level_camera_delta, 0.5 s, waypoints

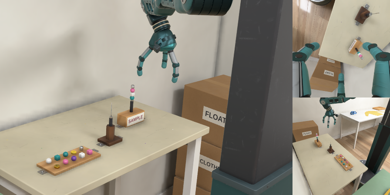R 80 488 1684, -3 99 12, -71 -11 70, 126, tips 0 -72 153, 62 36 153, -62 36 153. Base. Camera 740, 2 33 94, 100 -7 0

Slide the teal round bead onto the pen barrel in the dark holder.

R421509505512537512467t500513500i482489500m518490500 B500500500
